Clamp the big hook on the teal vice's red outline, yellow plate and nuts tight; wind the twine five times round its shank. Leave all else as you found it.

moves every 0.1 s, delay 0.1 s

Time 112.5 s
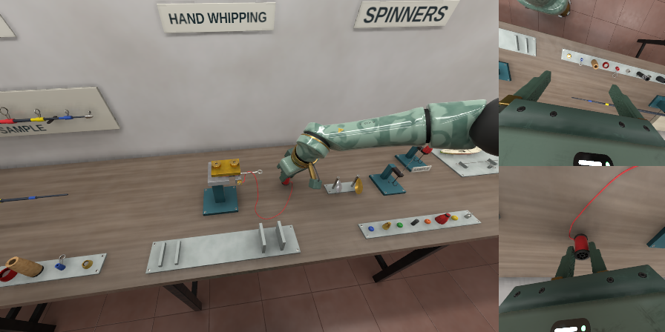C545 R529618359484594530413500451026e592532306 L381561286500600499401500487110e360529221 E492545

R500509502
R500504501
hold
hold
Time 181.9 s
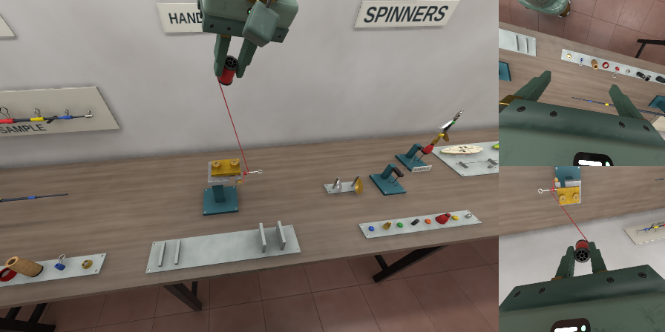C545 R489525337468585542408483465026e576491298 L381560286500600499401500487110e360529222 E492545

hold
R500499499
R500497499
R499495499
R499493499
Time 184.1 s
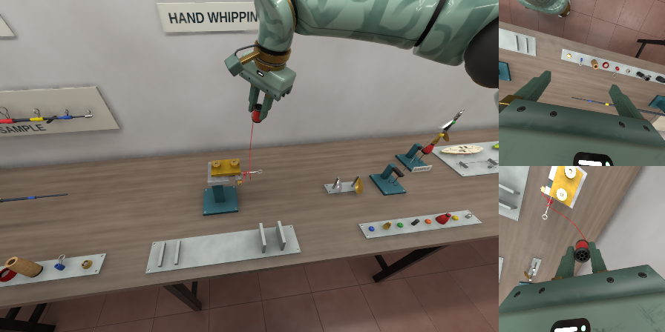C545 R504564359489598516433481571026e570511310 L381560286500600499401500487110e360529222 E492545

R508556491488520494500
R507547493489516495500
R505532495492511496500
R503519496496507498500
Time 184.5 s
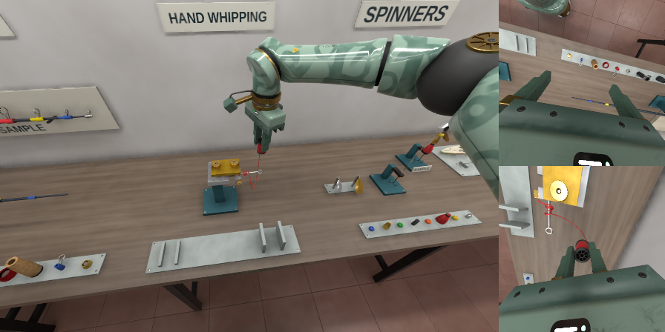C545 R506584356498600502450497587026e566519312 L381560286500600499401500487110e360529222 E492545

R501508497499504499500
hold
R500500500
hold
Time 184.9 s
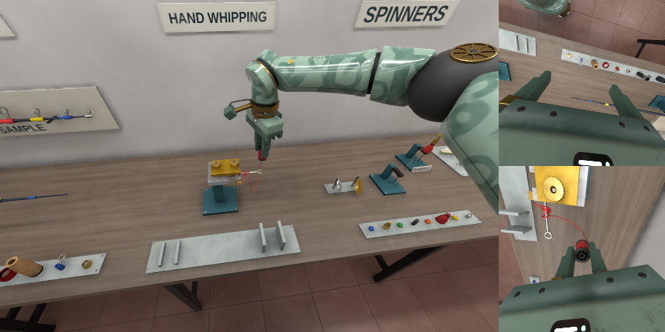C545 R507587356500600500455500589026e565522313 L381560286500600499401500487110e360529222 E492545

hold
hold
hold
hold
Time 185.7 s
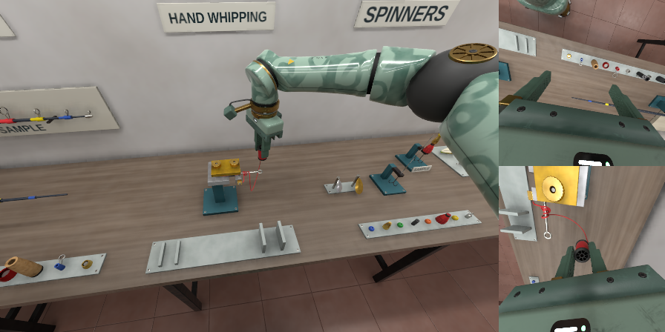C545 R507587356500600500455499589026e565522313 L381560286500600499401500487110e360529222 E492545

hold
hold
R504499499499521500500
R507499498499542500500
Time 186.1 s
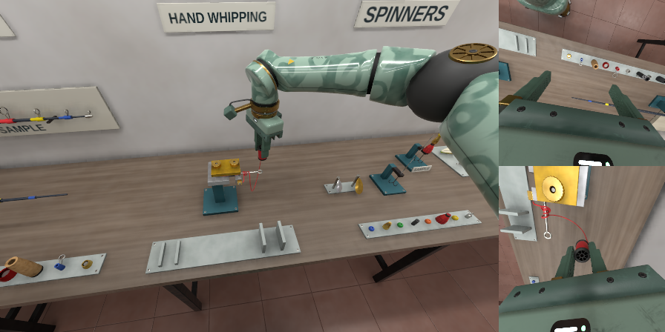C545 R507587356500600500457500590026e565522313 L381560286500600499401500487110e360529222 E492545

R508500498500550500500
R508500498500551499500
R508499498500551499500
R508499498500551500500
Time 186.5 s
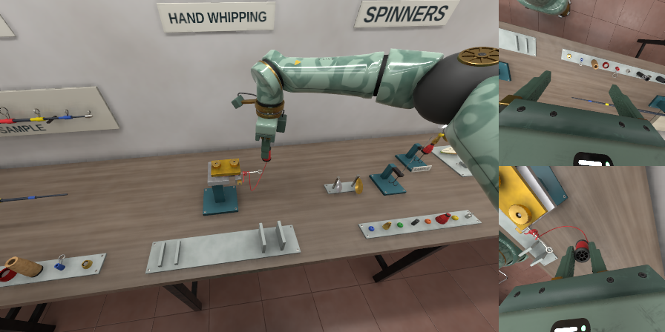C545 R510587355500600500529500596026e568523313 L381560286500600499401500487110e359529222 E492545

R509500499500551500500
R508500498500551500500
R507500498500552499500
R507501497500552499500
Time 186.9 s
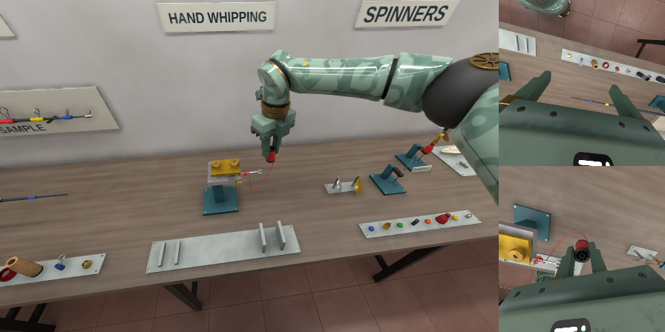C545 R514587355500600500586500550026e572524313 L381560286500600499401500487110e359529222 E492545

R506503496500552499500
R506504496500551500500
R505505496500551500500
R505505496500551499500
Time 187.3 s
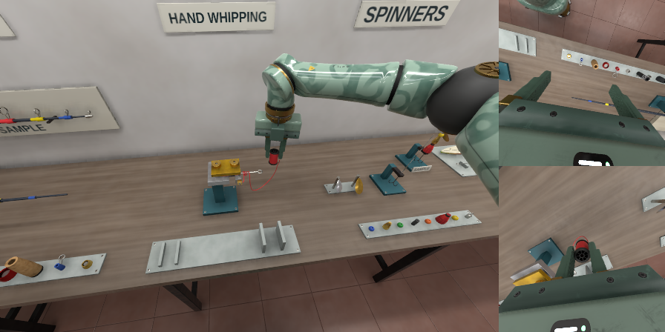C545 R516589353500600500597500477026e575526312 L381560286500600499401500487110e360529222 E492545

R505505496500552499500
R505505496500551500500
R505507495500551500500
R506513493500549499500
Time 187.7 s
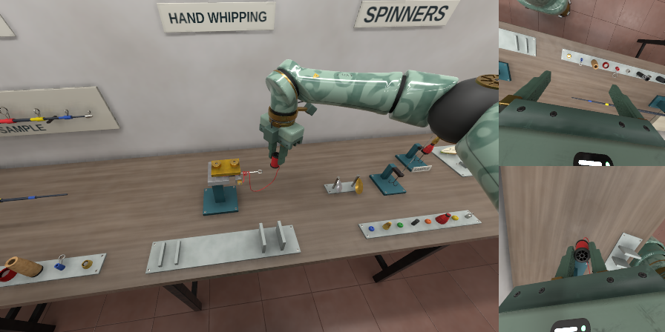C545 R518592352500600499547500412026e579532312 L381560286500600499401500487110e360529222 E492545

R506530488500533499500
R507546483500516500500
R507551483
R505546486
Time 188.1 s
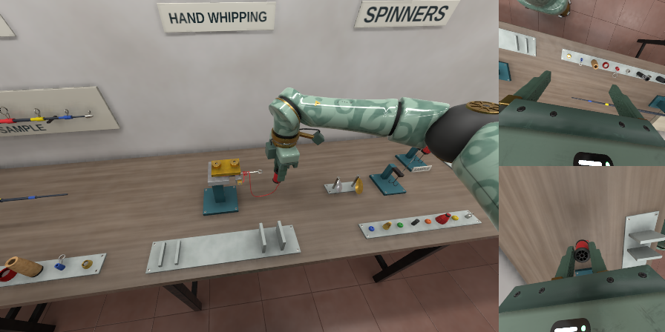C545 R521606347500600499517499401026e582539311 L381560286500600499401500487110e360529222 E492545

R502534491500501500500
R500524494
R500515497
R501511498
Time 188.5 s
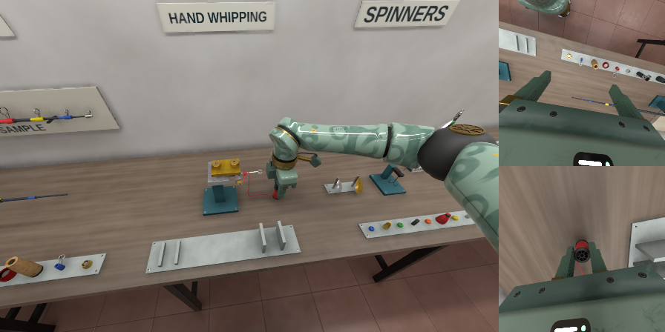C545 R521620343500600499516499401026e583548309 L381560286500600499401500487110e360529222 E492545

hold
hold
hold
hold
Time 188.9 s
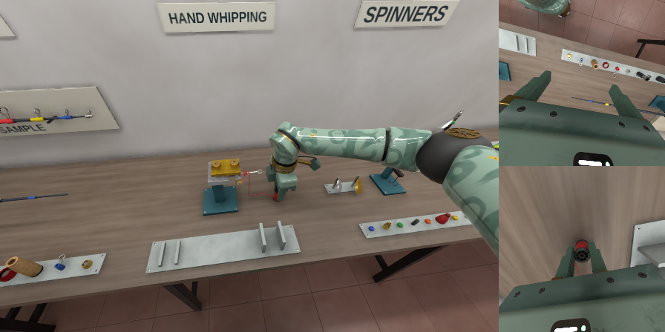C545 R522621343500600499516499401026e583550309 L381560286500600499401500487110e360529222 E492545

R500501500500500500524
hold
R500500499
hold
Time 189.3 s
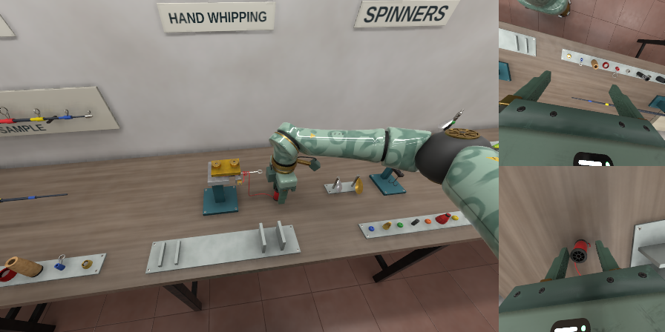C545 R521622343500600499516499401050e583550309 L381560286500600499401500487110e360529222 E492545

R500496500
R500479500
R501461500
R506453497
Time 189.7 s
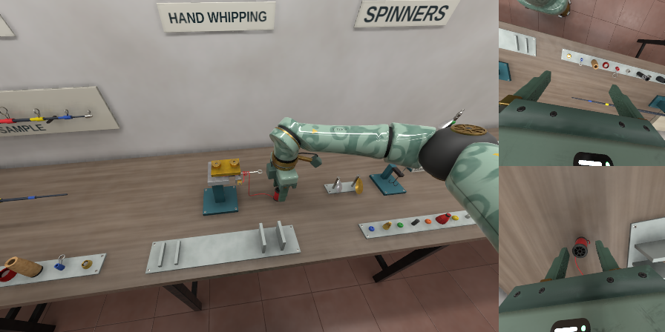C545 R522616343500600499516499401050e584548309 L381560286500600499401500487110e360529221 E492545

R512454495500500500504
R518456493
R522458491500500500503
R524459490
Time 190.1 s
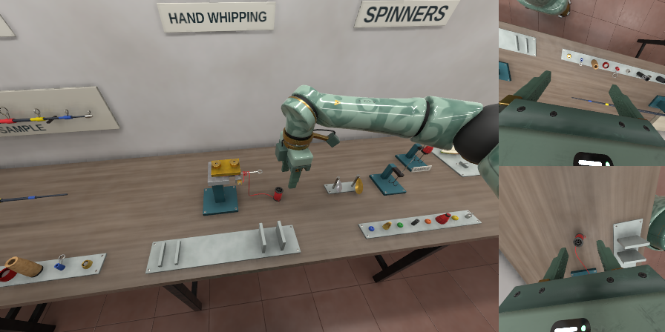C545 R529595340500600500516500401057e593535306 L381560286500600499401500487110e360529222 E492545

R524460490499500500500
R522463491
R519468492
R514478495
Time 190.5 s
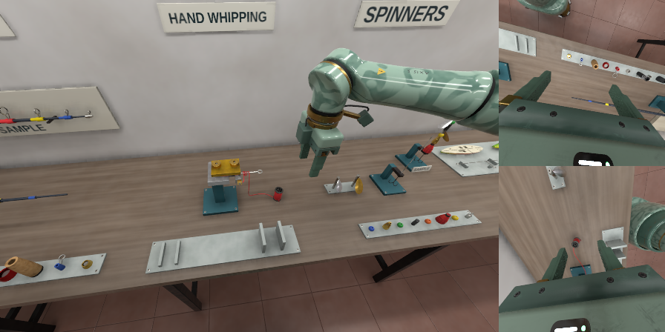C545 R537581337500600500516500401057e600529302 L381560286500600499401500487110e359529222 E492545

R508487497500500500503
R504494499
R502497499
hold
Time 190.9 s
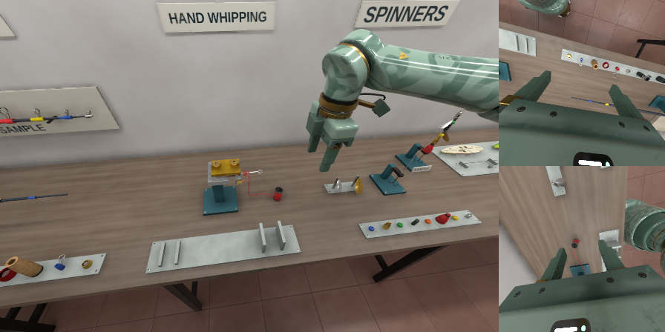C545 R540576336500600500516500401060e603525299 L381560286500600499401500487110e360529222 E492545

hold
hold
hold
hold
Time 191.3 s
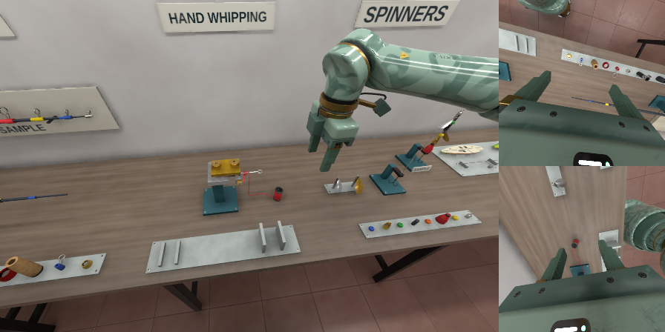C545 R540576336500600500516500401060e603525299 L381560286500600499401500487110e360529222 E492545

hold
hold
hold
hold
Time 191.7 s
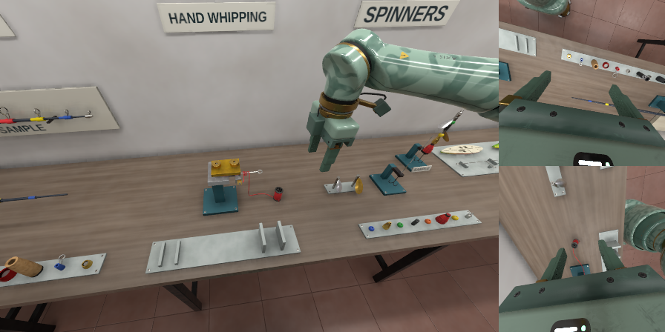C545 R540576336500600500516500401060e603525299 L381560286500600499401500487110e360529222 E492545

done
